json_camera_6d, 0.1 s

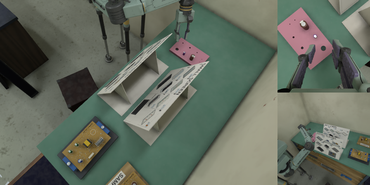R 247 -322 1008, 3 72 69, -99 13 -10, 40. Base. Camera 925, 3 -39 -92
{"arm": {"position": [0.247, -0.322, 1.008], "rotation": [0.167, 0.675, -0.718, -0.986, 0.135, -0.102], "gripper": 0.040}, "base": [0.000, 0.000, 0.000]}

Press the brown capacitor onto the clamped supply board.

{"arm": {"position": [0.290, -0.283, 1.003], "rotation": [0.131, 0.701, -0.701, -0.991, 0.110, -0.075], "gripper": 0.040}, "base": [0.000, 0.000, 0.000]}
